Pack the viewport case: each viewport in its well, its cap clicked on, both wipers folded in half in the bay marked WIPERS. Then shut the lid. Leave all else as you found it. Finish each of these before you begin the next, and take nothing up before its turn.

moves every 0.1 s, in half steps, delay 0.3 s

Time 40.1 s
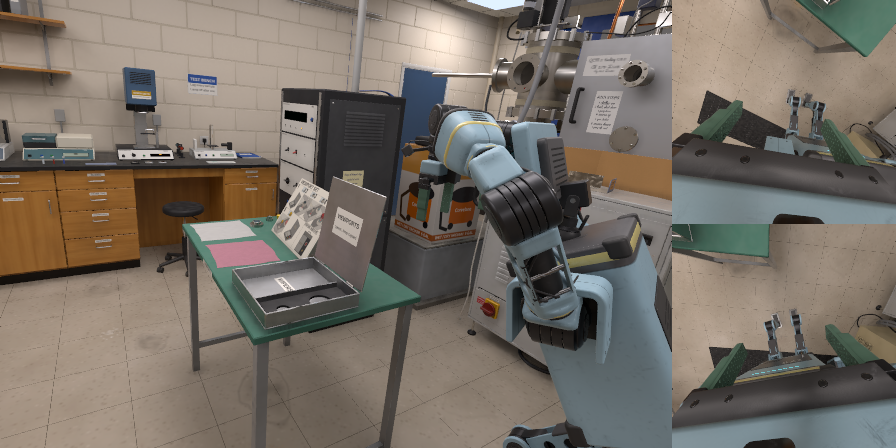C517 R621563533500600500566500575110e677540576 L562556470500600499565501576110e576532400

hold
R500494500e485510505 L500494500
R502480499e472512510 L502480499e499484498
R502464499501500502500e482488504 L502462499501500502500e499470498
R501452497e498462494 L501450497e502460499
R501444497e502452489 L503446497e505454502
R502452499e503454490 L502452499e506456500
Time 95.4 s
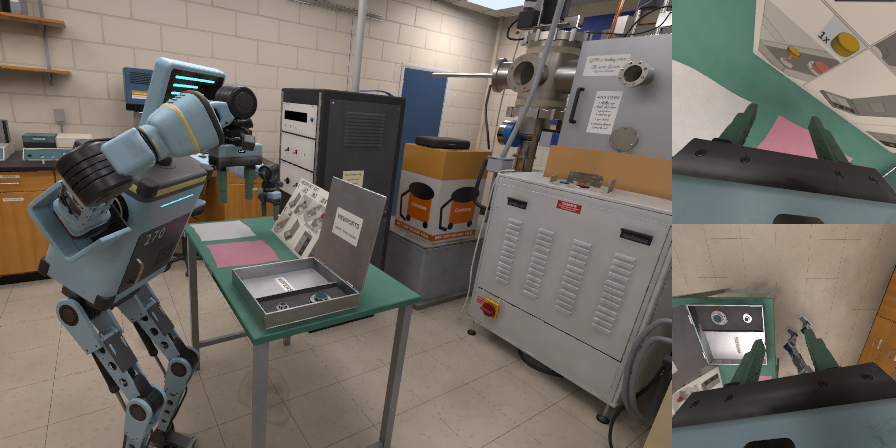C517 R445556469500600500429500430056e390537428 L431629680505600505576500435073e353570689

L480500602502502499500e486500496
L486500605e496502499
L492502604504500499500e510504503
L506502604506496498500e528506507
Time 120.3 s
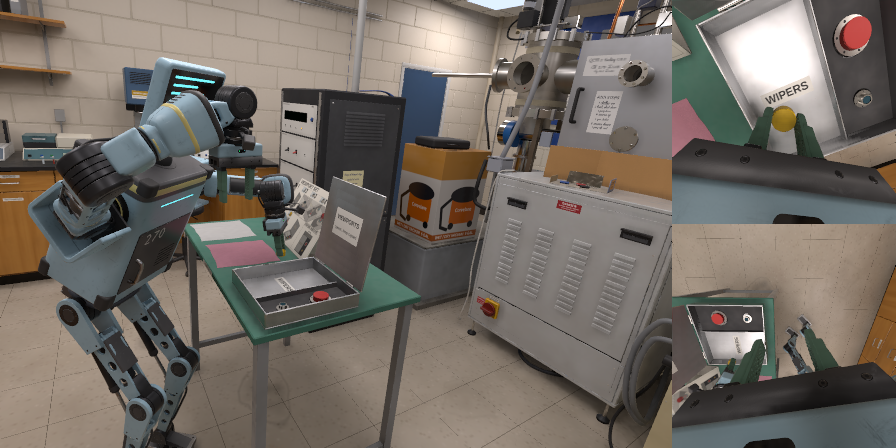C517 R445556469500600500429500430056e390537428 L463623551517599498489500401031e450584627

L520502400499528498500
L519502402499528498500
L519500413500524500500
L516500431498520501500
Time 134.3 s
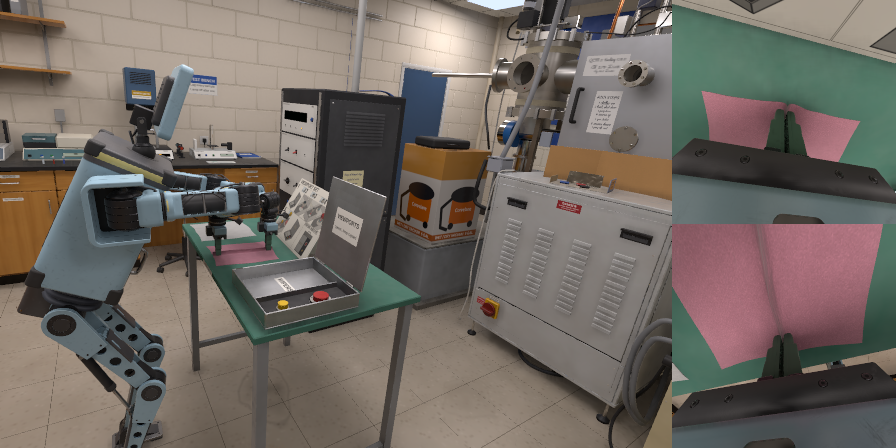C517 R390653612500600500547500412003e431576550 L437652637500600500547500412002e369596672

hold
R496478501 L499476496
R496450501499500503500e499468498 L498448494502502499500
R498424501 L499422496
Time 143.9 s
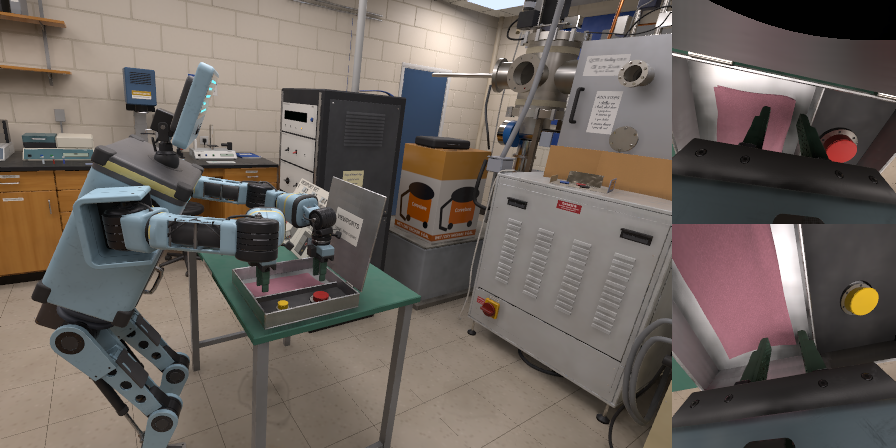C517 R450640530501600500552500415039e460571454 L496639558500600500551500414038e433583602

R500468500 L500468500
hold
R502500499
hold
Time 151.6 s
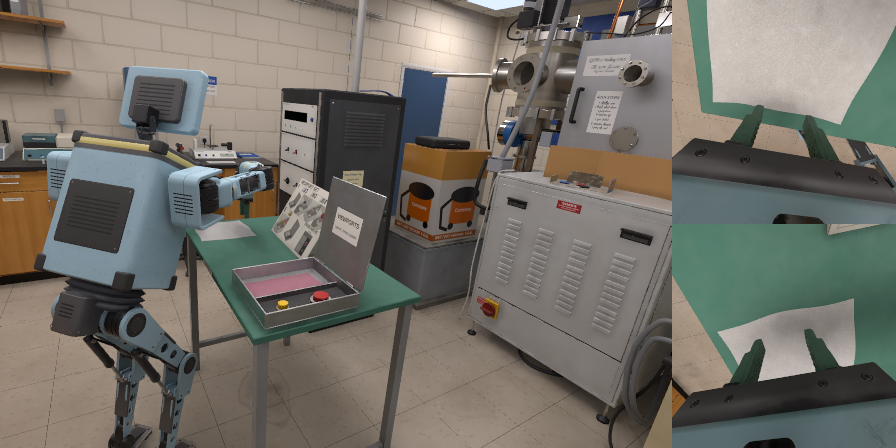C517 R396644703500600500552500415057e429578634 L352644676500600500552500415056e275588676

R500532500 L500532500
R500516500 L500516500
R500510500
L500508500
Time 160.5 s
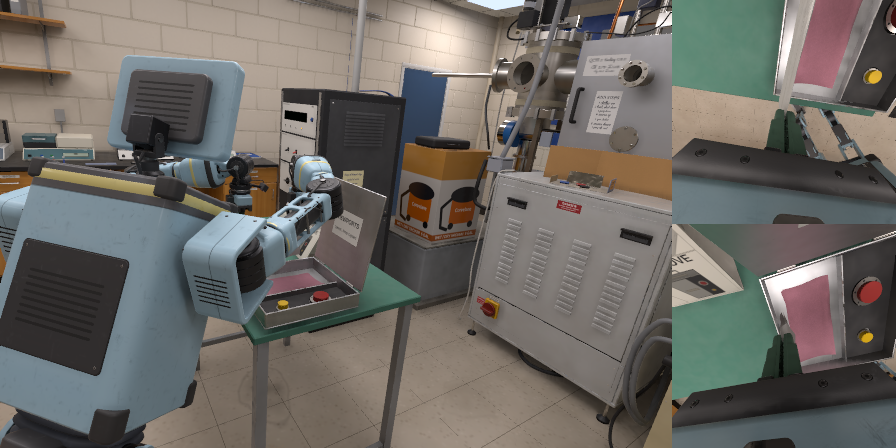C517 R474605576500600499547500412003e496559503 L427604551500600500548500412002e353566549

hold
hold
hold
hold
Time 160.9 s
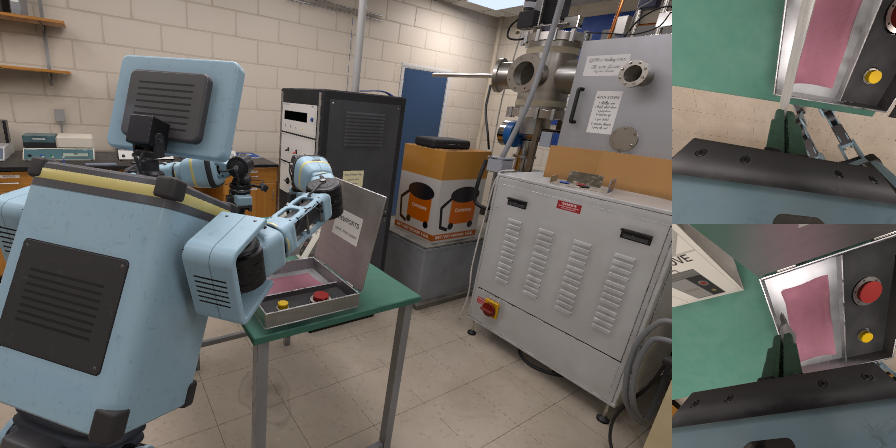C517 R474605576500600499547500412003e496559503 L427604551500600500548500412002e353566549

hold
hold
hold
hold
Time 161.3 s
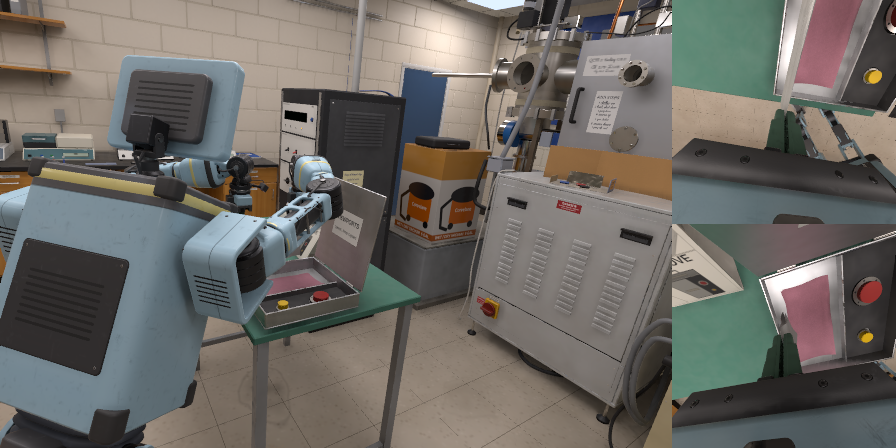C517 R474605576500600499547500412003e496559503 L427604551500600500548500412002e353566549

hold
hold
R512508521500494500500 L515508514500494500500
R521520541500490500500 L531520527500490500500
R521546537500492500500 L530548526500492500500
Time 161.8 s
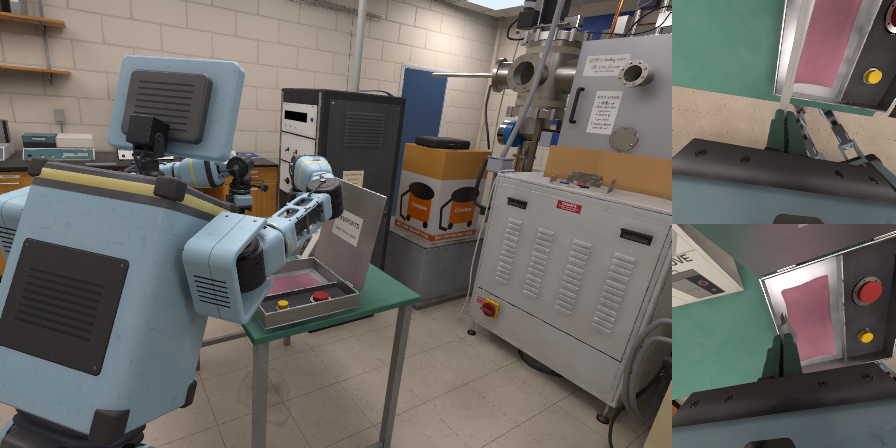C517 R474605576500600499547500412003e496559503 L427604551500600500548500412002e353566549

R516568522502494499500 L524570513500494500500
R518580498 L519578493
R521578476 L522576471
R528570459 L527570455
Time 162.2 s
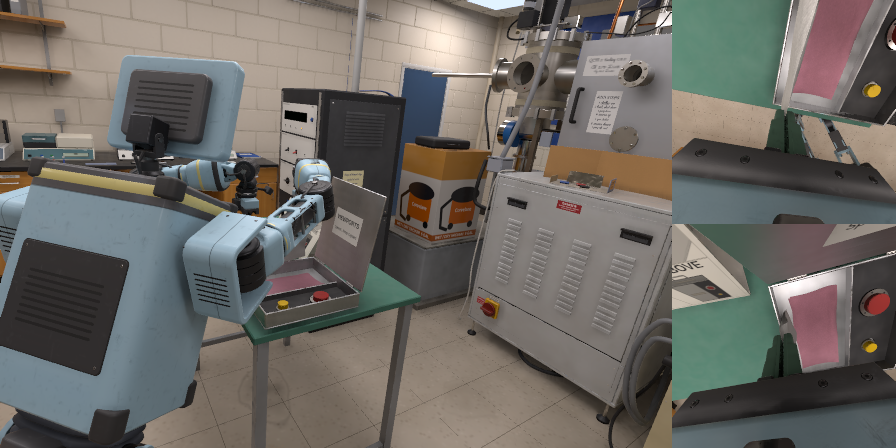C517 R477612583500600499552500415003e490565507 L432612556500600500553500415002e358571548

R533562448 L531564449
R533560444500500500500 L534560446
R536558445 L535558443
R535558443 L537558441
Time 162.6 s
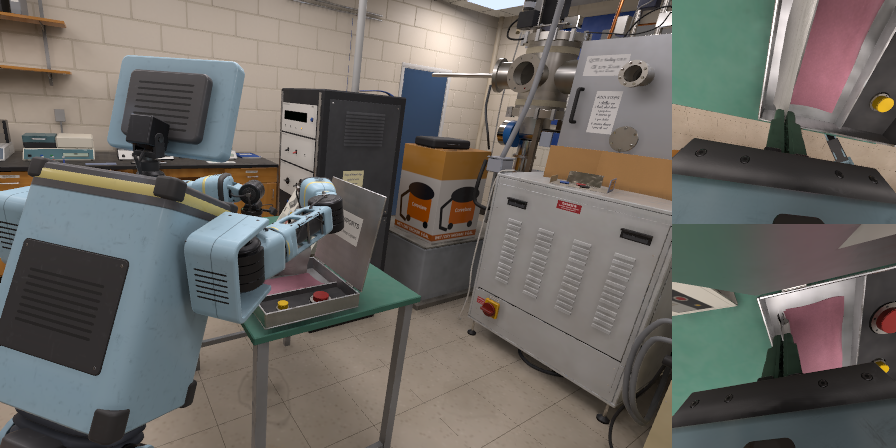C517 R483629577500600500553500415003e504572500 L438628549500600500554500416002e363580547

R536556445 L535556443
R531548449 L531548449
R526534459e531506466 L524534460
R515520476 L513518476
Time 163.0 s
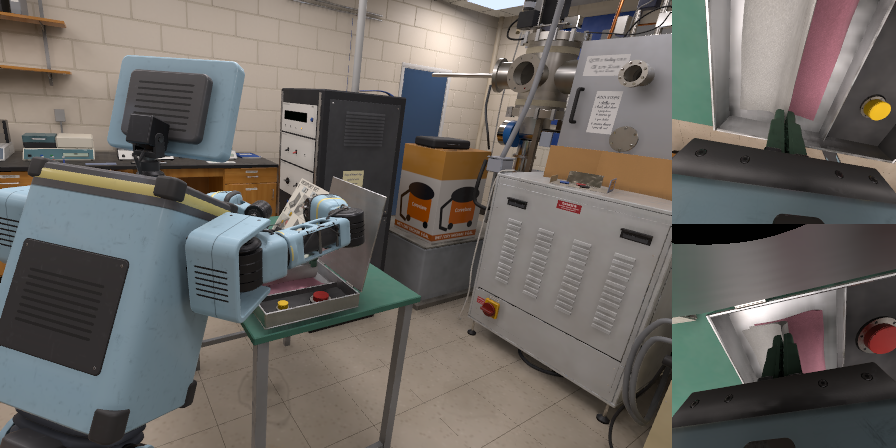C517 R490642564500600500553500415003e516577490 L446641537500600500554500416002e371587543

hold
L500500500499502498500
hold
L500500500500500500500
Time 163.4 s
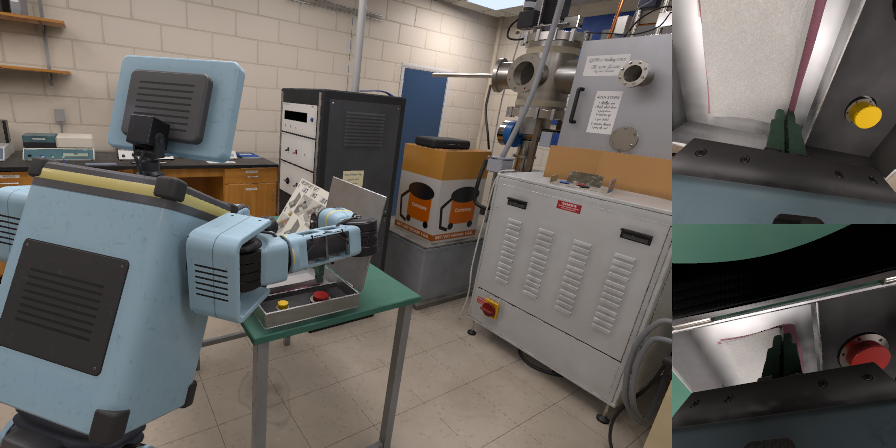C517 R495648557500600500553500415003e521578485 L450648530500600500554500416002e375589541

R500500500500500500536 L500500500500500500536
hold
hold
hold
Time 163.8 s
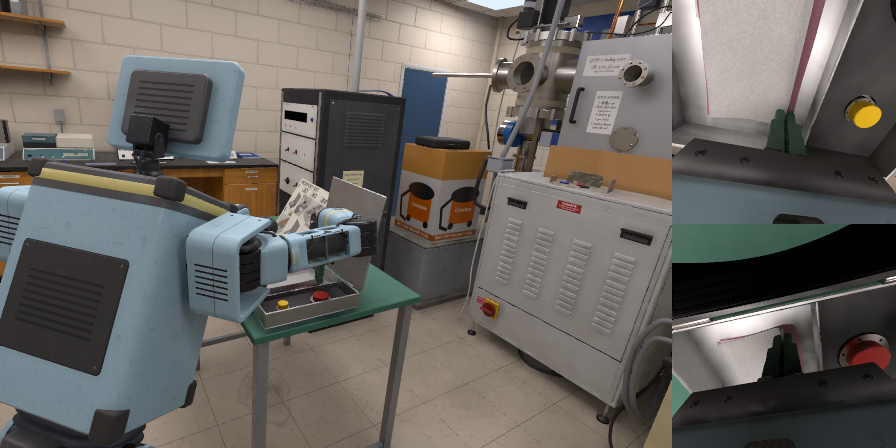C517 R495648557500600500553500415003e520578486 L450648530500600500553500415003e375589541

hold
hold
R500496500 L500496500
R500474500 L500476500
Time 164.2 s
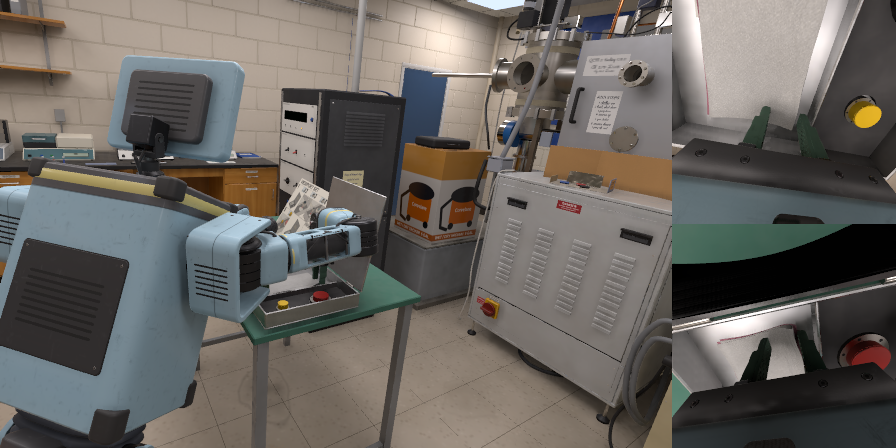C517 R495648557500600500553500415039e520578486 L450648530500600500553500415038e375589541

R500448500 L500450500
R500424500 L500424500
R500414500 L498414501
R500420500 L500420500
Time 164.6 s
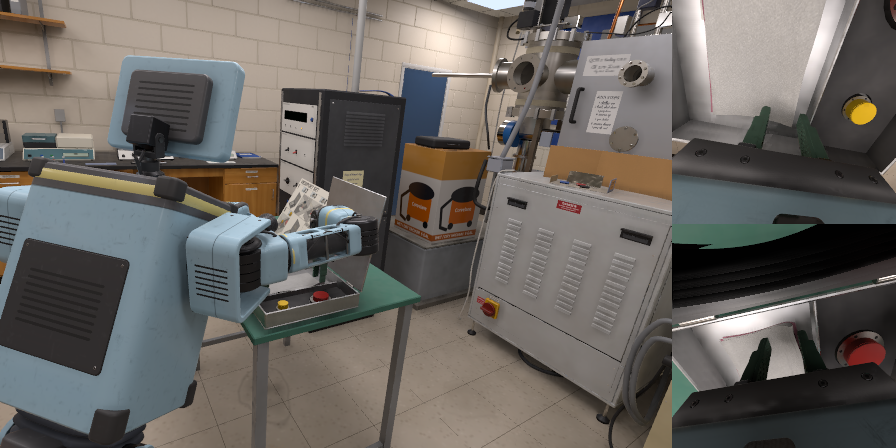C517 R495643557500600500553500415039e521576485 L450642530501600500553500415038e375586542

R500440500 L500440500
R500468500 L500468500
R500490500
R500500500 L500500500
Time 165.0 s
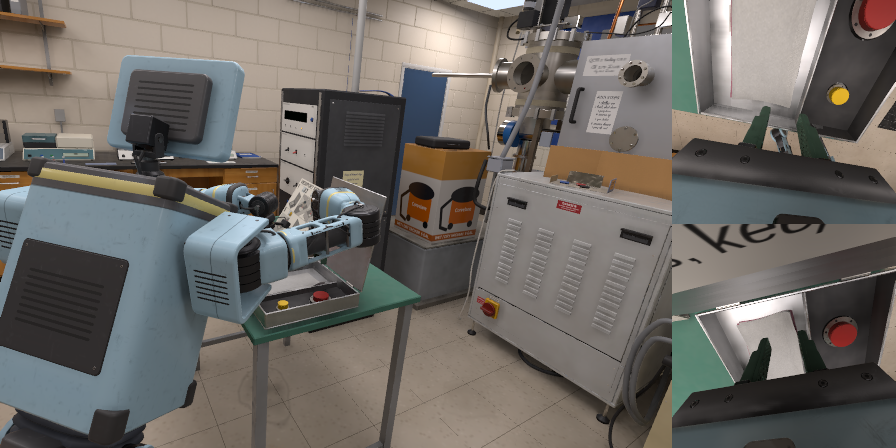C517 R495626557500600500553500415039e521569484 L450625530501600500553500415038e375577542

hold
L498500501
L488496513500498500500
L473490526500496500500
L458482538500494500500
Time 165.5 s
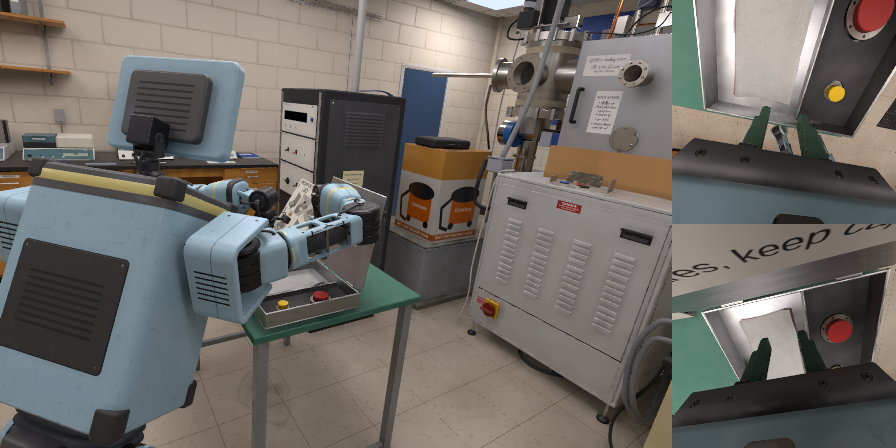C517 R495625557500600500553500415039e521568484 L450624530501600500553500415038e375577542

L448478546500494500500
L445478549500494500500
L447480548501494502500
L455482541501494502500
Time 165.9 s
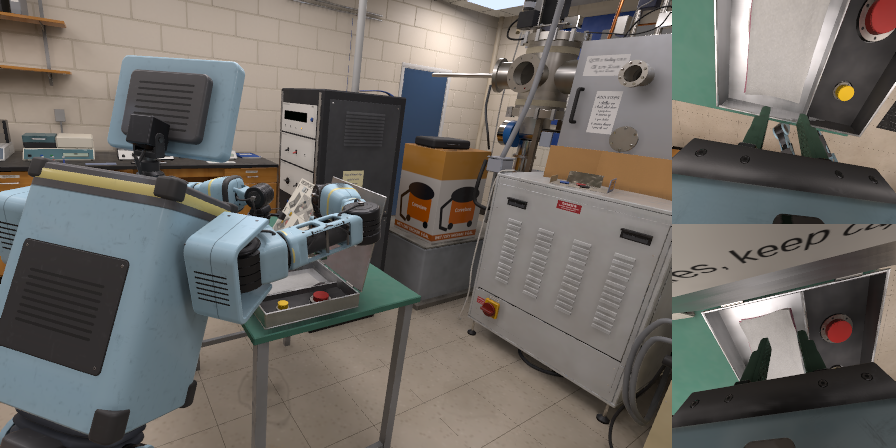C517 R495625557500600500553500415039e521568484 L443621536501600500556500417038e366575546

L468486530
L482492515
hold
L500500500
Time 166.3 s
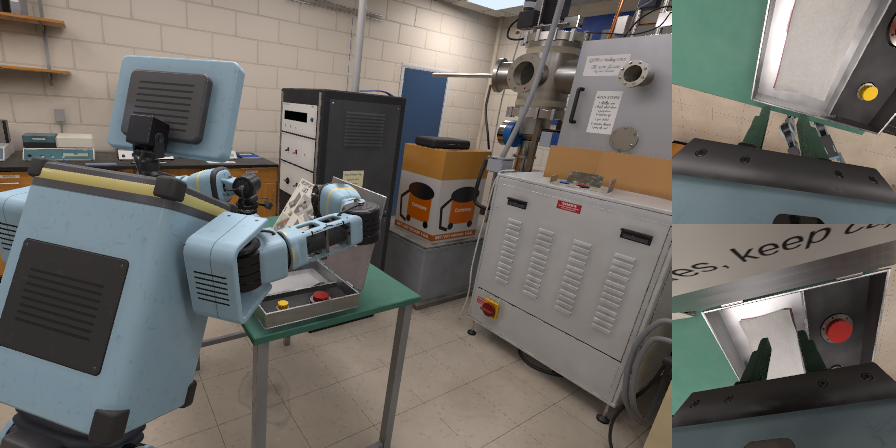C517 R495625557500600500553500415039e521568484 L432617545500600500559500420038e356574549

hold
hold
B498497504
B495493512
B491488521
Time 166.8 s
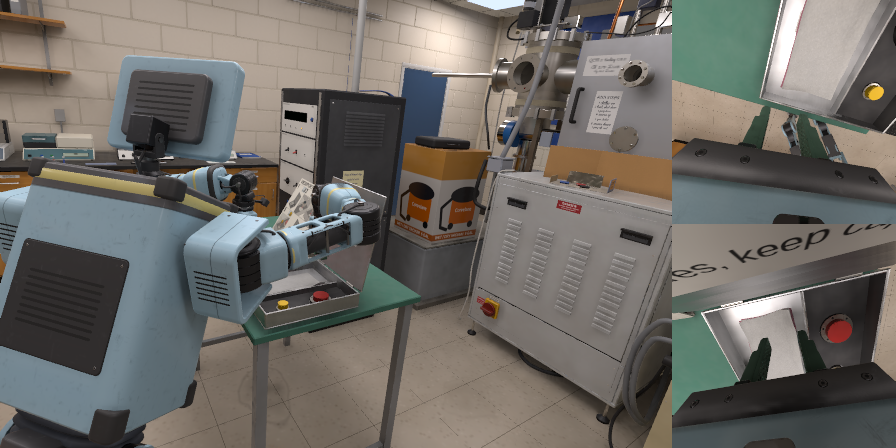C517 R495625557500600500553500415039e521568484 L431616547500600500559500420038e355573549

B488482529
B485477536
B482473543
B480470548
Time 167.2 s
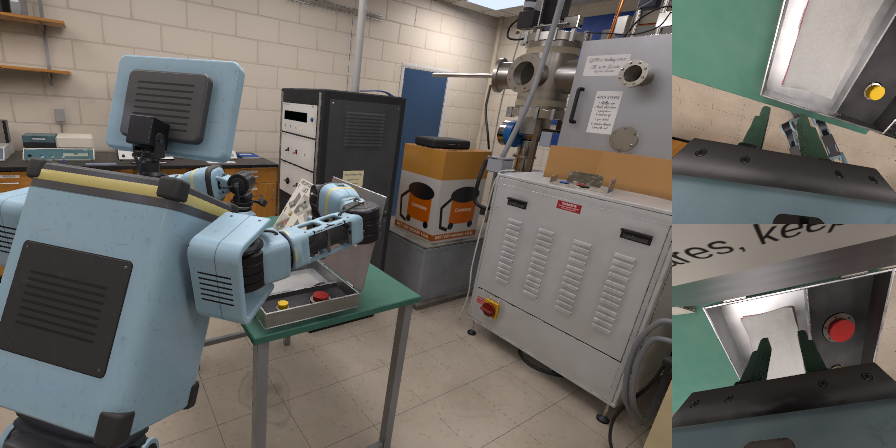C517 R492625558500600500557500418039e522568487 L428616545500600500563500422038e353573542

B478467553
B477465556
B476464559
B476463560
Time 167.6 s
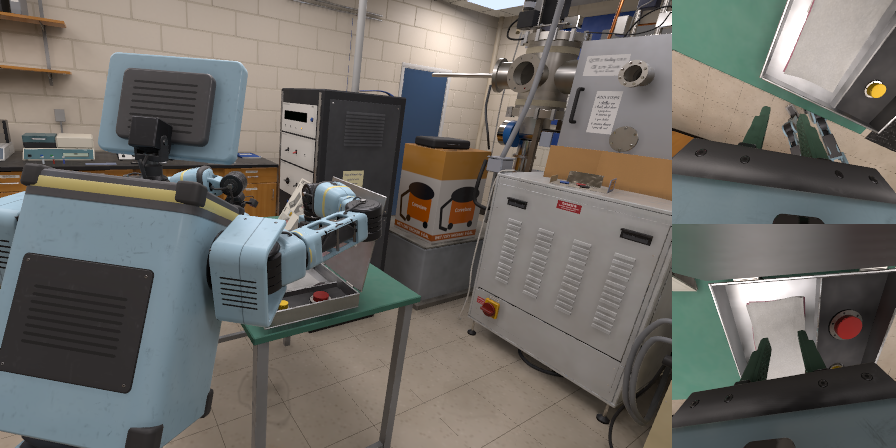C517 R484625560500600500568500426039e523568494 L423616538500600500573500432038e348573524

B476463559
B477464558
B478466555
B479468551
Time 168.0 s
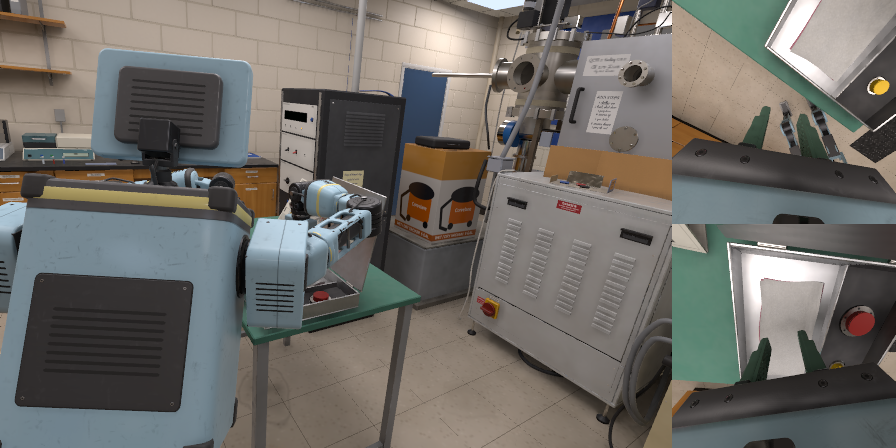C517 R473625560500600500580500440039e524568502 L417616527500600501584500446038e346573500

B481471547
B484476540
B486480534
B489484526
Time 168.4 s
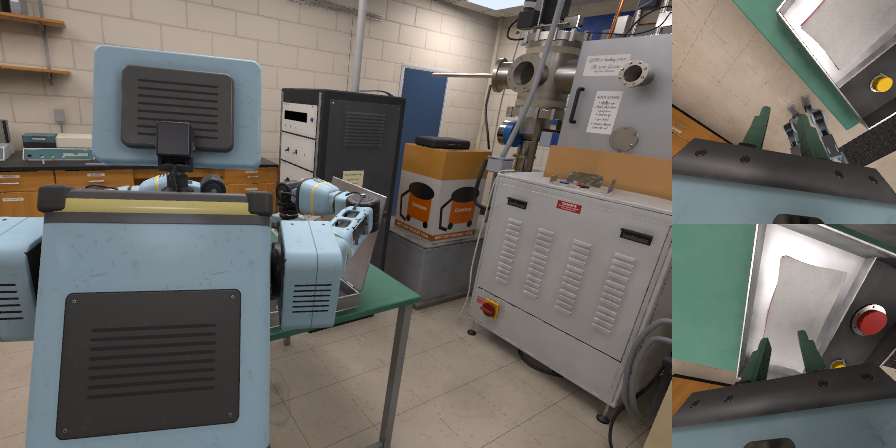C517 R463625559500600500589500454039e523568510 L414616517500600501592500461038e348573479

B492489517
B496494509
hold
hold
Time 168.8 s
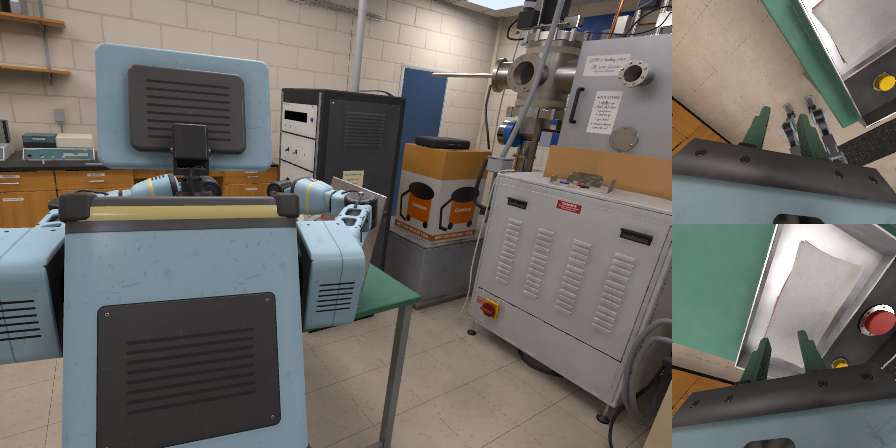C517 R458625557500600500593500463039e522568514 L412616511500600501595500470038e350573468

hold
hold
hold
R499482503498508501486
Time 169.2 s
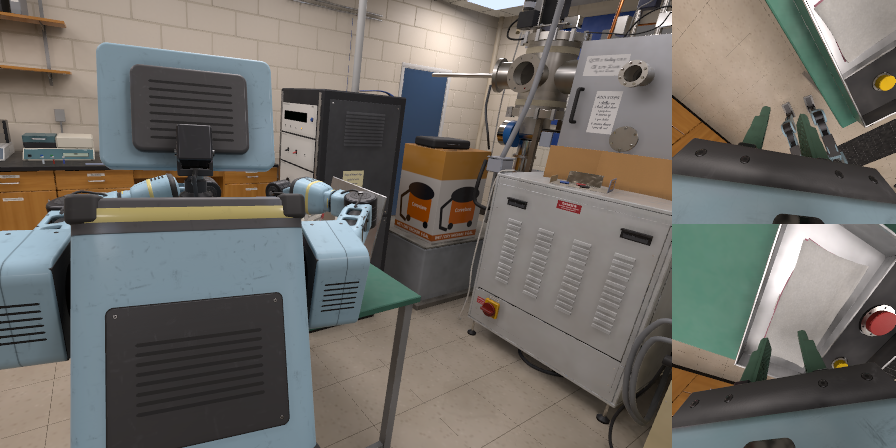C517 R457625558500600500593500464039e522568514 L412616511500600500596500471038e350573468

R496464506496518501500
R495448504496526499500
R497438497494530500500
R499430496494534502500
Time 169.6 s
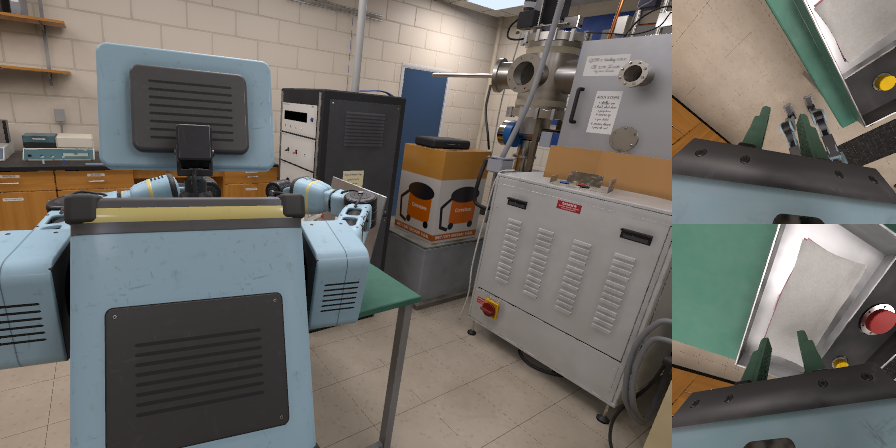C517 R457622558500600499591500460025e521567514 L412616511500600500596500471038e350573468

R499432496494534502500
R496430495494534502500
R496430495494534502500
R496430495494534502500
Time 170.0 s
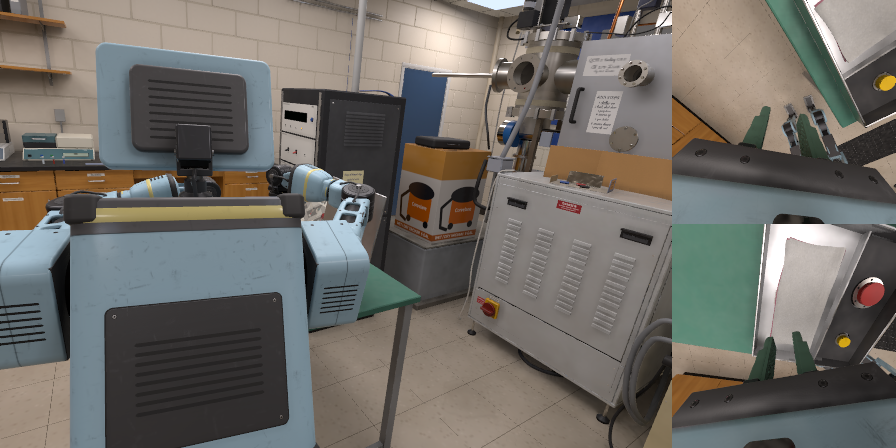C517 R456608558498600495579499439025e519561514 L412616511500600500596500471038e350573468

R494430496494536502500e485466493
R495432498495536504500e488460489
R497432497495534504500e487466492
R497430497495534504500
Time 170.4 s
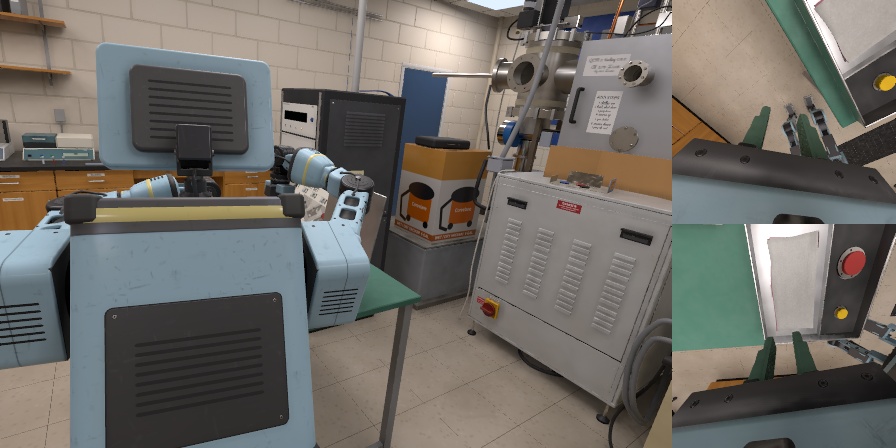C517 R455592557495600492560497420025e516554512 L412616511500600500596500471038e350574468

R499434496495534504500
R501434497498534505500
R501436497498534505500
R506440500496534506500
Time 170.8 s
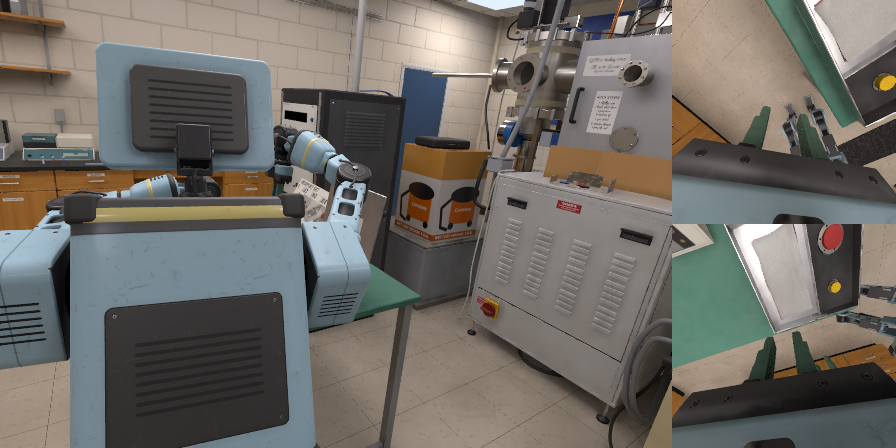C517 R455577556489599490537495407025e513547510 L412616511500600500596500471038e350573468

R511444502496534506500
R520450504498534505500
R525454504498534507500
R532460508498534507500
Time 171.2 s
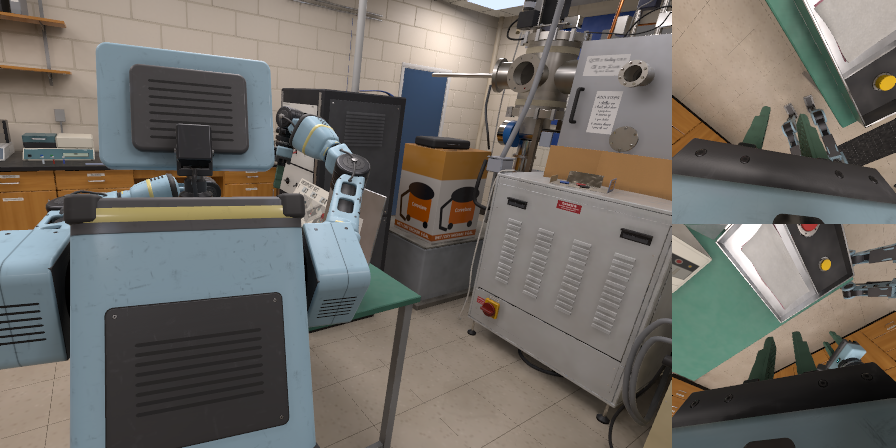C517 R456563556483598491511493401025e512541508 L412616511500600500596500471038e350573468

R539464510498534507500
R547472513498536507500
R556478514498534507500
R567488517499534509500
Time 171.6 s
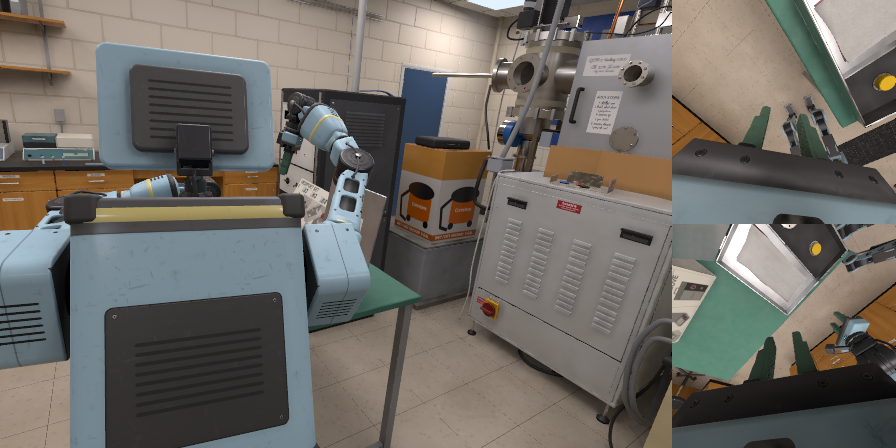C517 R462553557476597495485492401025e516538505 L412616511500600500596500471038e350573468

R577496520501534508500
R589504524501534508500e563510480
R596510526501534508500
R598514527501532510500
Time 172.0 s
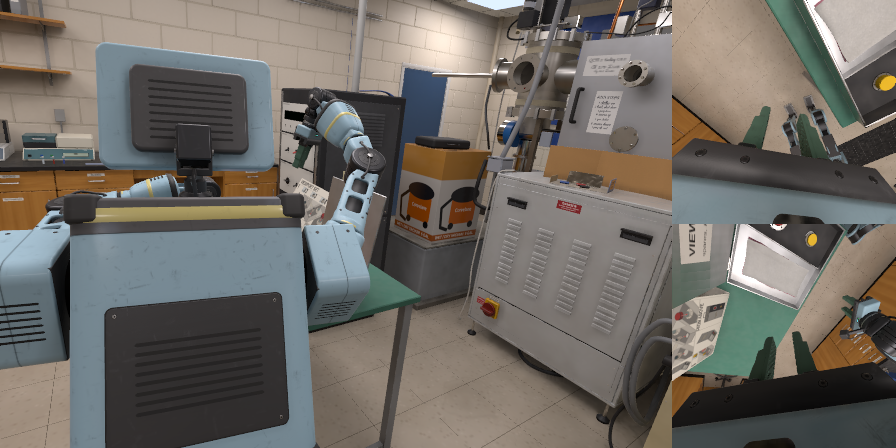C517 R475549561469595502460489409025e526539503 L412616511500600500596500471038e350573468

R600516527503532509500
R600518527503532508500
R598516527503532508500
R598516527505532507500
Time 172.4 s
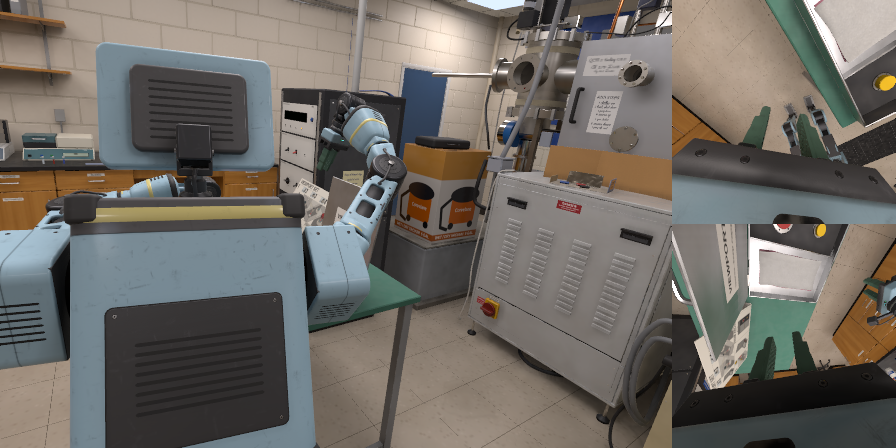C517 R496551567464593511439486422025e540543499 L412616511500600500596500471038e350573468

R593516525505530507500
R579514521504524505500
R558510516503518503500
R530504508503510501500
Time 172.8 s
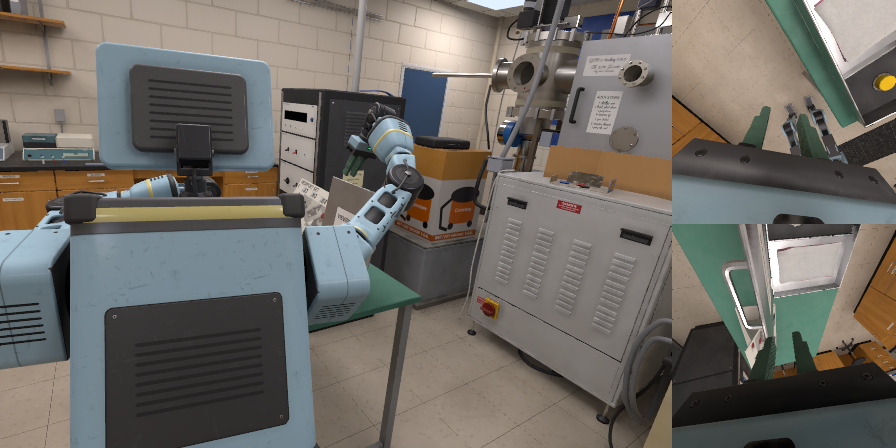C517 R519555573463590523423484439025e548548495 L412616511500600500596500471038e350573468

R510502503500504500500
hold
hold
hold
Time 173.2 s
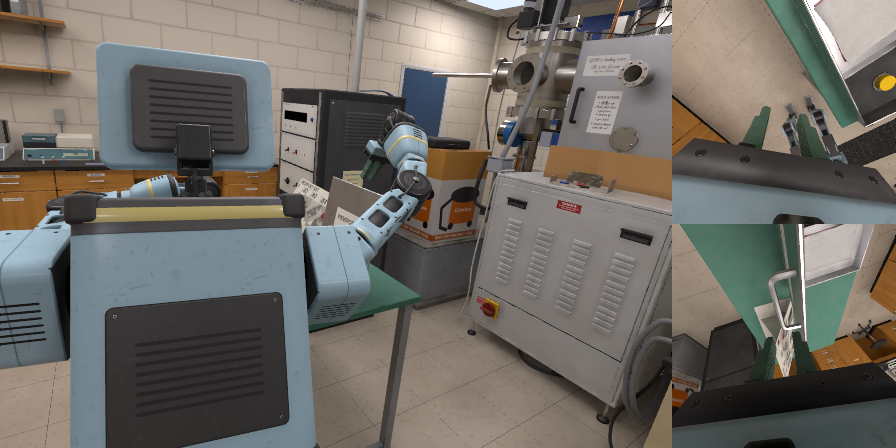C517 R529556575464589529417483448025e550549494 L412616511500600500596500471038e350573468

R497522497
R494546496500502500500e533526480
R494560494
R491560493
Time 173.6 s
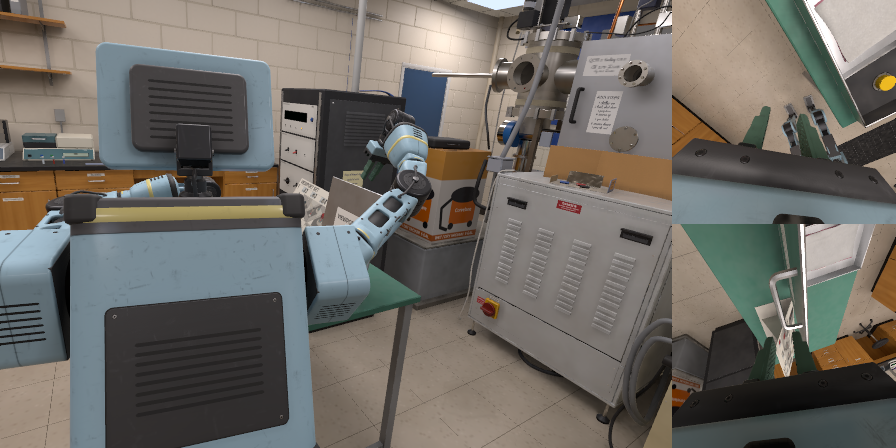C517 R529557575464589529416483448025e552550494 L412616511500600500596500471038e350573468

R492552494
R495538498
R497522499
hold
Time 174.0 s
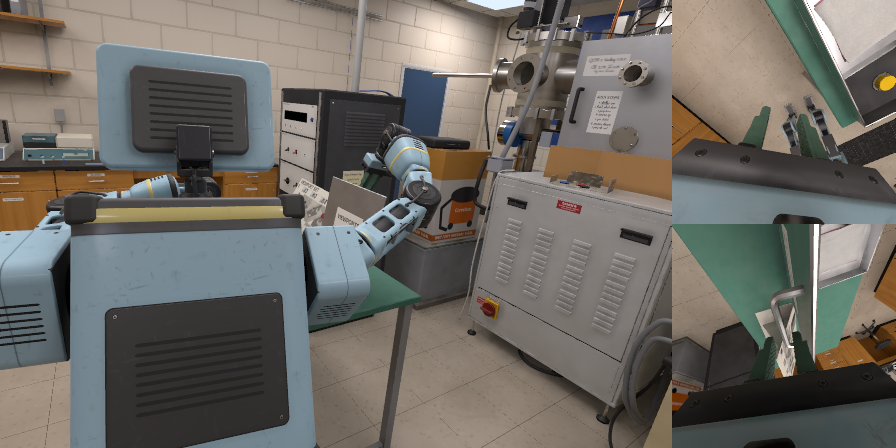C517 R528570574464589529416483449025e559557490 L412616511500600500596500471038e350574468

hold
hold
R498500501500500500495
hold
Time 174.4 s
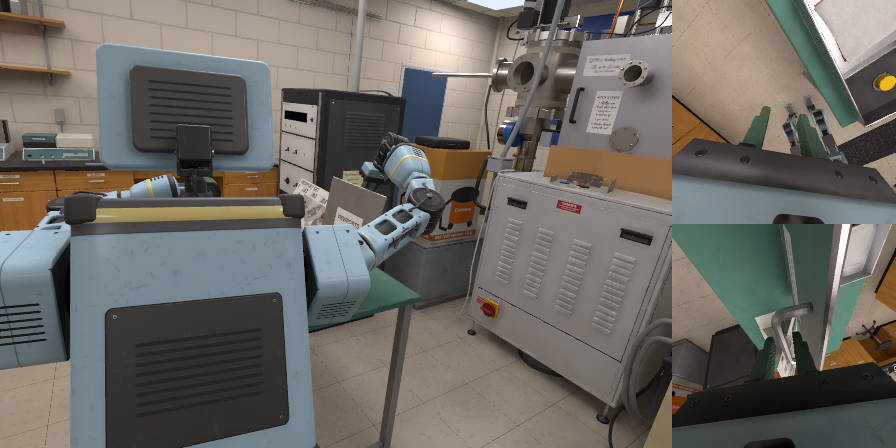C517 R527574574464589529416483449025e560559489 L412616511500600500596500471038e350574468

R500500500500500500495
hold
R500500500500500500496
hold
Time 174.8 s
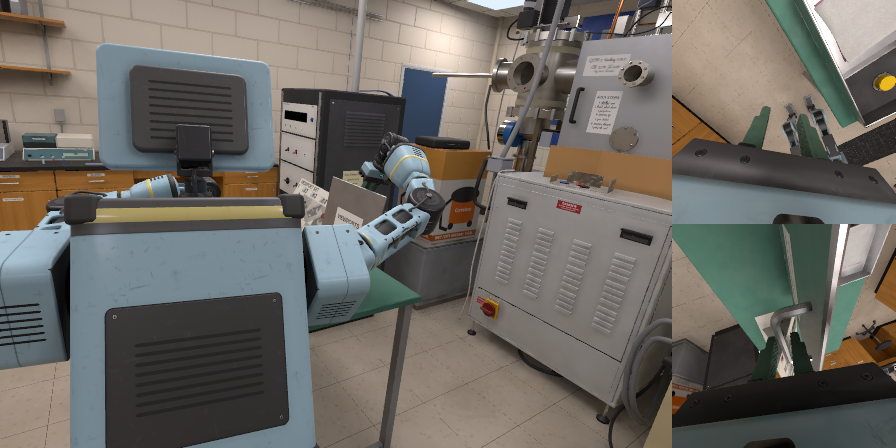C517 R527574574464589529416483449015e560559489 L412616511500600500596500471038e350574468

R500500500500500500497
hold
hold
hold
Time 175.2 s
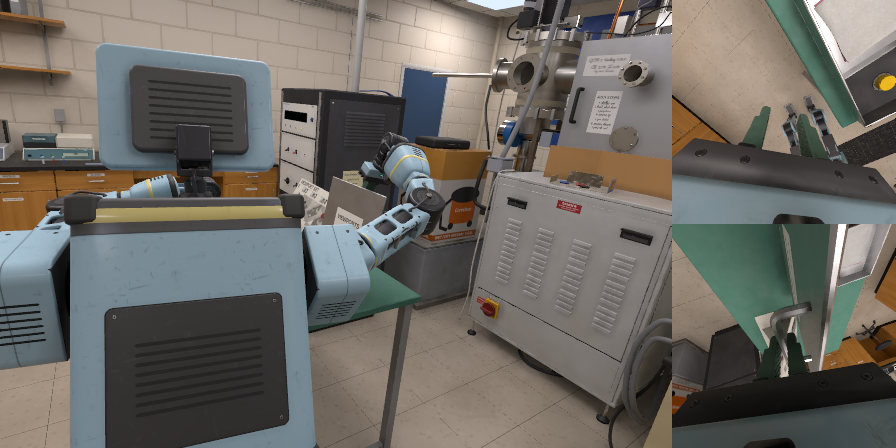C517 R527574574464589529416483449010e560559489 L412616511500600500596500471038e350574468

R492496494502500499500
R474492486503500497500
R450486473503500497500
R427484460502500495500
R415490451504498494500
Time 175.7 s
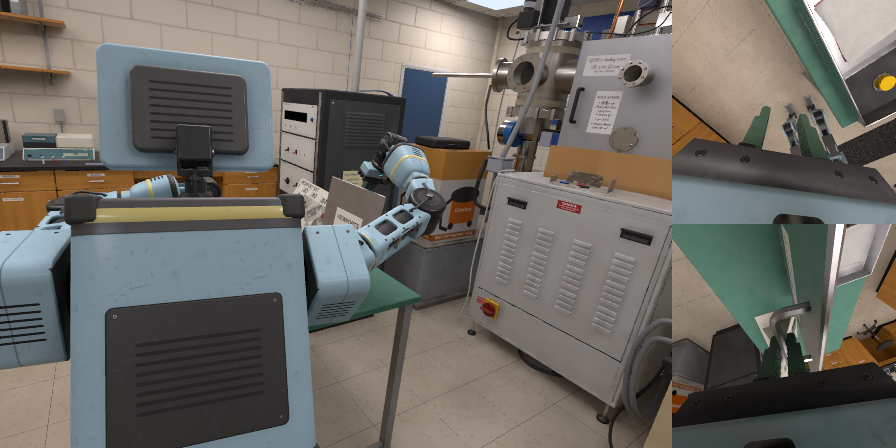C517 R525573572465589530415484449010e561559489 L412616511500600500596500471038e350574468

R410496449504498494500
R408504447502500493500
R405512446502498493500
R406522448502498495500
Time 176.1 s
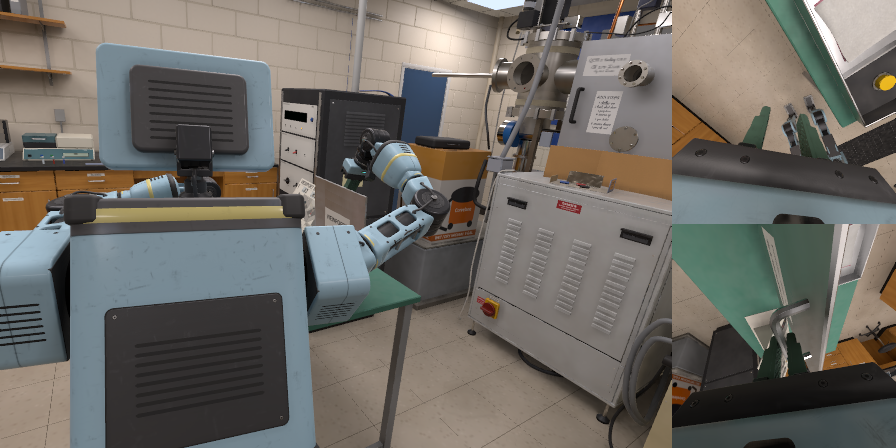C517 R507571562470589533415490449010e562559487 L412616510500600500596500471038e350574468

R408530449504500494500
R411538452504498492500
R417546455502498495500
R417554455501500497500e472488522
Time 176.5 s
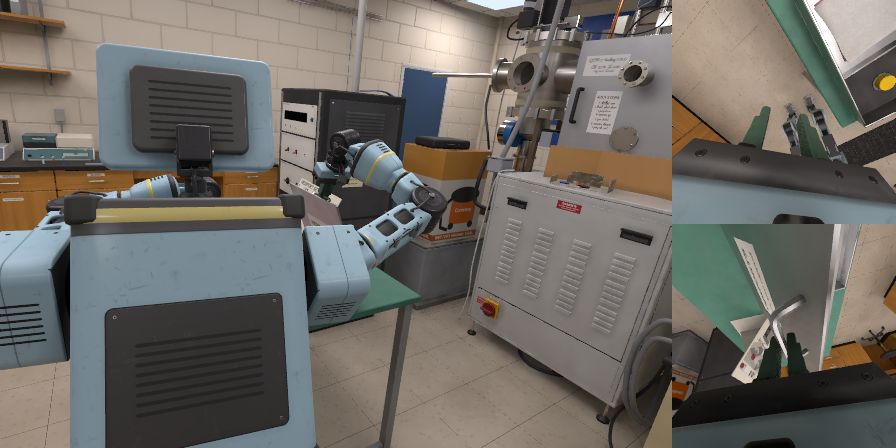C517 R487575550475590536414497449010e559557490 L412616510500600500596500471038e350574468

R422562457499500498500
R425570460
R431578465
R436582469
